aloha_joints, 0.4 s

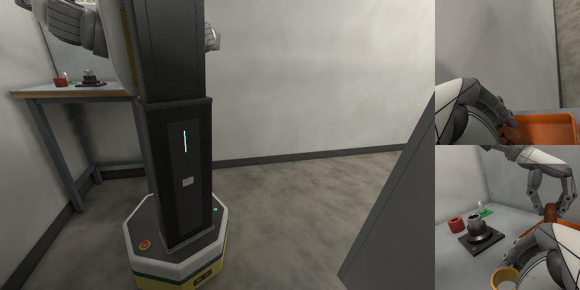R joints 78 60 -67 126 -121 44 -77, 499 21 969, -12 69 -72, 99 17 0, 33, tips 15 27 133, 26 75 135, 7 77 135, -11 47 60. L joints 104 43 -90 84 126 -48 -26, 697 -5 987, 0 0 -100, -20 98 0, 23, tips 15 -30 134, 26 -68 136, 6 -69 136, -11 -63 131. Torso joints 612. Base. Camera -693 218 1022, 74 -51 -43, -56 -83 1
[1.811, 0.747, -1.578, 1.471, 2.197, -0.830, -0.453, 0.22, 0.015, -0.030, 0.134, 0.026, -0.068, 0.136, 0.006, -0.069, 0.136, -0.011, -0.063, 0.131, 1.369, 1.053, -1.172, 2.201, -2.117, 0.774, -1.345, 0.32, 0.015, 0.027, 0.133, 0.026, 0.075, 0.135, 0.007, 0.077, 0.135, -0.011, 0.047, 0.060, 0.612, 0.000, 0.000, 0.000]

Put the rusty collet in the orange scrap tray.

[1.781, 0.741, -1.589, 1.487, 2.170, -0.797, -0.449, 0.07, 0.016, -0.057, 0.125, 0.023, -0.050, 0.129, 0.006, -0.059, 0.132, -0.011, -0.063, 0.131, 1.370, 1.054, -1.173, 2.201, -2.116, 0.774, -1.345, 0.17, 0.014, 0.060, 0.121, 0.024, 0.058, 0.130, 0.006, 0.058, 0.128, -0.011, 0.047, 0.060, 0.613, 0.000, 0.000, 0.000]
